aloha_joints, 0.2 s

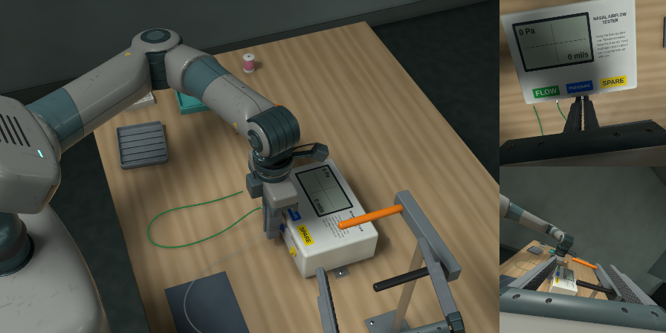R joints 10 61 24 140 -68 49 -32, 448 -240 330, 49 87 -7, 83 -44 34, 128. L joints 82 26 -80 116 -94 98 75, 504 58 40, -1 -2 -100, -26 -97 2, 6. Torso joints 588. Camera 39 -554 1056, 38 56 -74, 82 -57 -1
[1.425, 0.452, -1.400, 2.029, -1.639, 1.704, 1.302, 0.04, 0.172, 1.065, 0.414, 2.438, -1.184, 0.853, -0.554, 1.00, 0.588]

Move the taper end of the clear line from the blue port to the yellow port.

[1.362, 0.543, -1.328, 2.052, -1.611, 1.593, 1.225, 0.00, 0.171, 1.065, 0.415, 2.439, -1.184, 0.852, -0.553, 1.00, 0.588]
